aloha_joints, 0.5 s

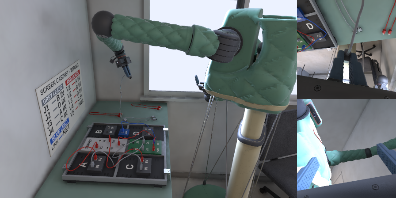R joints -45 29 -11 131 -8 76 58, 244 -190 1178, 20 47 86, 98 -15 -14, 110. L joints 103 29 -118 97 -59 81 -125, 706 79 1195, -43 2 -90, -4 -100 0, 11. Torso joints 932. Base. Camera -108 1272 1664, 44 -80 -41, -88 -48 1
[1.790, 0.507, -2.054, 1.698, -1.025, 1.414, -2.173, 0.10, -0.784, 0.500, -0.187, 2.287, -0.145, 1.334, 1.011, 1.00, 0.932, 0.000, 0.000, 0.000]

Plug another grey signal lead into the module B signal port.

[1.789, 0.505, -2.053, 1.696, -1.025, 1.415, -2.173, 0.00, -0.783, 0.500, -0.187, 2.286, -0.145, 1.333, 1.012, 1.00, 0.932, 0.000, 0.000, 0.000]
